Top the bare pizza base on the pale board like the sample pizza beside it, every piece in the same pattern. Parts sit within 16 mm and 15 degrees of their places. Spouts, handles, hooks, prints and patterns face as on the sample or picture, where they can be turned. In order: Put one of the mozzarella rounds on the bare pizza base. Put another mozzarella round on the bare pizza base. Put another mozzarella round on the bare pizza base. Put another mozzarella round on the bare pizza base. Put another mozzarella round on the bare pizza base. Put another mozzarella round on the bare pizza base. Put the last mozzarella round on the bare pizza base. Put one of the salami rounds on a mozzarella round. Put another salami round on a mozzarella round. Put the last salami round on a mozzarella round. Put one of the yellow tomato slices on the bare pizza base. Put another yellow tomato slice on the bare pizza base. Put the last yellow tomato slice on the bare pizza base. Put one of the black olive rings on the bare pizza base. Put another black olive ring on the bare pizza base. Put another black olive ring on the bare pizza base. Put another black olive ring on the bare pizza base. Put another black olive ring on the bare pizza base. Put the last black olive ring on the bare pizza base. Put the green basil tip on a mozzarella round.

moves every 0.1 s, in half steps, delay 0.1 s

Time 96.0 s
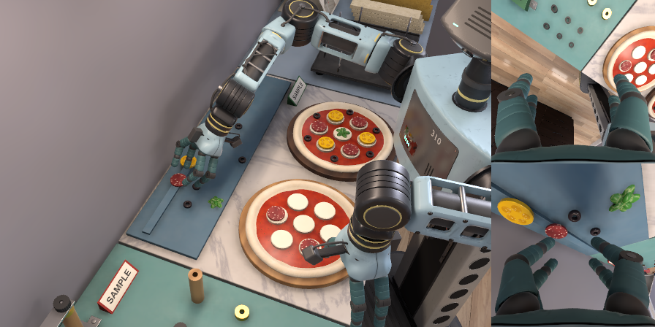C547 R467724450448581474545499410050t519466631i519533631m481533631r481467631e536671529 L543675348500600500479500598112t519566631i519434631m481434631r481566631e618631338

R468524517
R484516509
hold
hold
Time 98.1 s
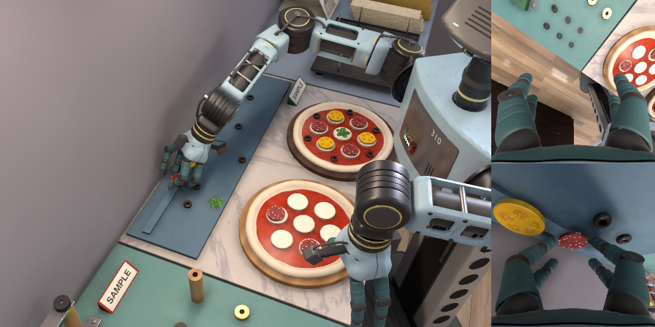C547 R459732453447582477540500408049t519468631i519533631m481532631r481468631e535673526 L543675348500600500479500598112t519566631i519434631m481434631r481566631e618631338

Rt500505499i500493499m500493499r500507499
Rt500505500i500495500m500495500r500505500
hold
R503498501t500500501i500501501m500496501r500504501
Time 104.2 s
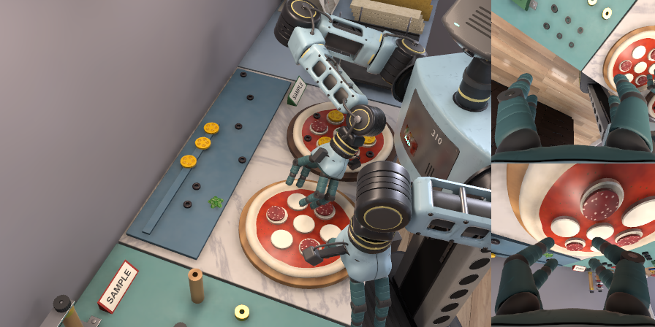C547 R533722434445580477538499408052t519466631i519534631m481533631r481467631e534661516 L543675348500600500479500598112t519566631i519434631m481434631r481566631e618631338

R370498561498496507500
R369498563498496507500r500499500
R370498565498496507500
R370498565496496508500e534520567
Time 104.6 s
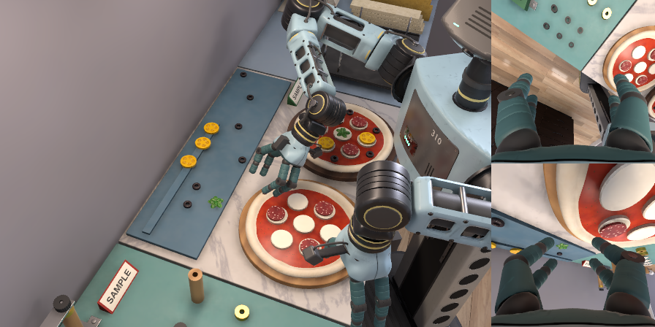C547 R512722444443578474541500409052t519466631i519534631m481534631r481466631e539665533 L543675348500600500479500598112t519566631i519434631m481434631r481566631e618631338

R370498567496494508500e531516551
R373498568496496508500
R375500569498496507500
R382504565498496507500
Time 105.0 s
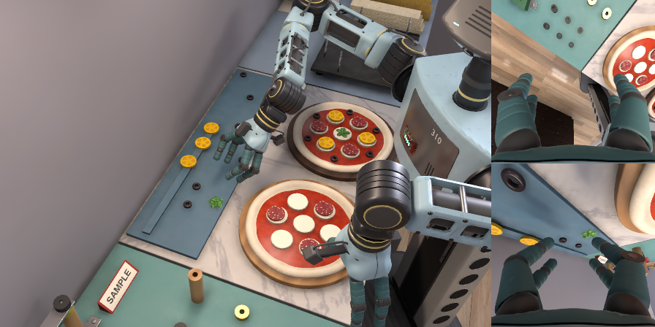C547 R491722454442576471543499410052t519466631i519534631m481534631r481466631e545668542 L543675348500600500479500598112t519566631i519434631m481434631r481566631e618631338

R392512562498496507500
R410520552498496507500
R427526542498496507500
R450528529497496505500
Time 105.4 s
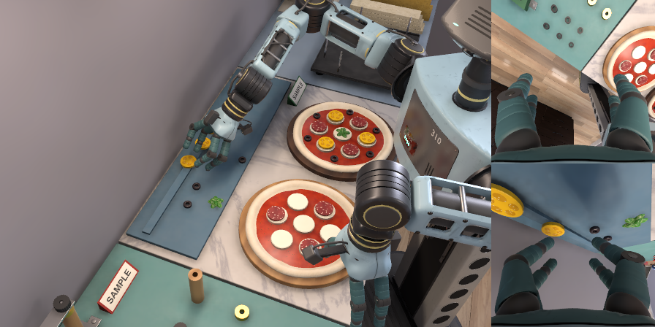C547 R472724465440574469546500411052t519466631i519534631m481534631r481466631e547671545 L543675348500600500479500598112t519566631i519434631m481434631r481566631e618631338

R470524518
R486516509
hold
hold
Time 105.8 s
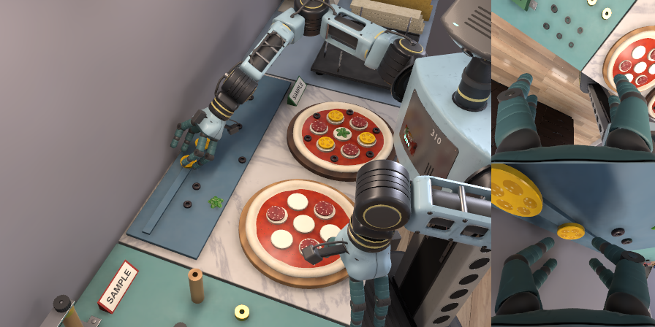C547 R466728469439572467547500412052t519466631i519534631m481534631r481466631e546673545 L543675348500600500479500598112t519566631i519434631m481434631r481566631e618631338

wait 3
R502498499
hold
hold
R502512499i500501500m500501500r500499500
R504522499
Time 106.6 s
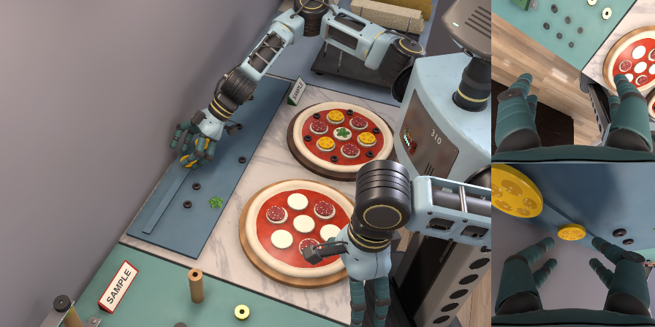C547 R465728468439572467547500412052t519466631i519534631m481534631r481466631e546673545 L543675348500600500479500598112t519566631i519434631m481434631r481566631e618631338

R504524499
hold
R503504501
hold
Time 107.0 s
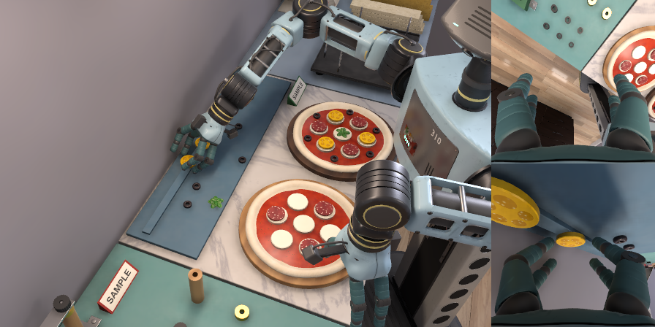C547 R465731468439572467547500412053t519466631i519535631m481534631r481465631e546674545 L543675348500600500479500598112t519566631i519434631m481434631r481566631e618631338

hold
hold
Rt500506500i500494500m500494500r500506500
R503500501t500512500i500488500m500488500r500512500
Rt500512500i500488500r500512500
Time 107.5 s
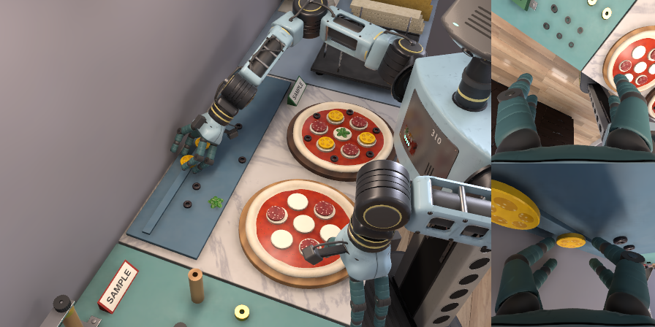C547 R465731468439572467547500412048t519468631i519533631m481532631r481468631e546675545 L543675348500600500479500598112t519566631i519434631m481434631r481566631e618631338

Rt500502500i500497500m500497500r500503500
Rt500503499i500494499m500495499r500505499
hold
R500494500t500506499i500491499m500494499r500506499
R500484500i500492498e499490498
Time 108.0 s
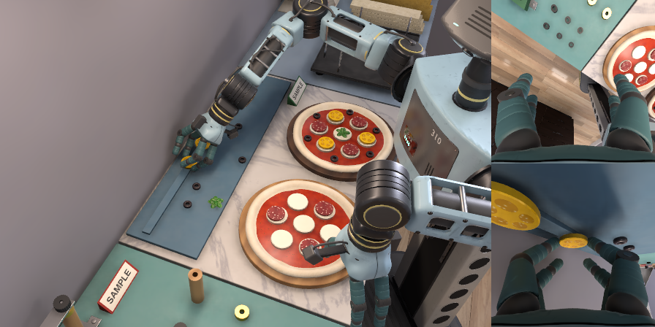C547 R466732468439572467547500412036t519474631i519527631m481523630r481477631e546675545 L543675348500600500479500598112t519566631i519434631m481434631r481566631e618631338

R502468499e503486501
R503458501e502482499
R503464501e503488501
Re503490501
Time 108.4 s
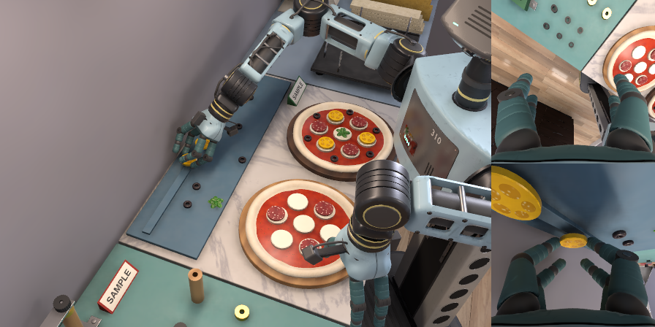C547 R465728468439572467547500412034t519475631i519526631m481519630r481481630e546673545 L543675348500600500479500598112t519566631i519434631m481434631r481566631e618631338

R502490499
hold
R502498499
hold
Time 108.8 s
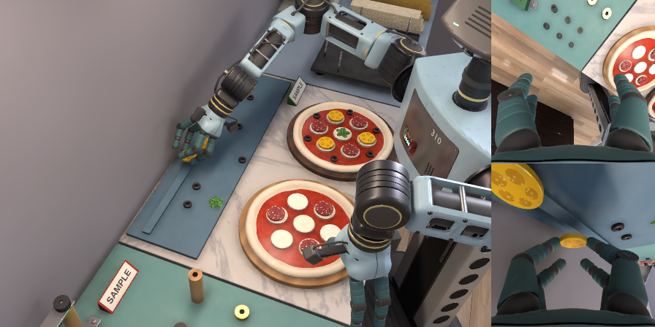C547 R465725468439572467547500412034t519475631i519526631m481519630r481481630e546672545 L543675348500600500479500598112t519566631i519434631m481434631r481566631e618631338

R509494495
R518482484
R533476466
R552478447
